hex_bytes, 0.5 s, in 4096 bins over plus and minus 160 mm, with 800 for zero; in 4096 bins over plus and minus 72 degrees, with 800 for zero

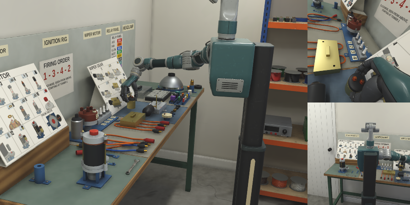R -109 575 1998, 17 96 -22, -81 0 -59, 41, tips 14 17 124, 24 73 126, 6 73 125, -10 41 57, -21 41 52. Base. Camera 656, 1 28 96, 100 -4 0

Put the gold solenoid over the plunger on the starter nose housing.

BF9B267687C17FB8C5BBC80F83F7E17FC7DD7F97F47E07F98038147F1800800800800800800
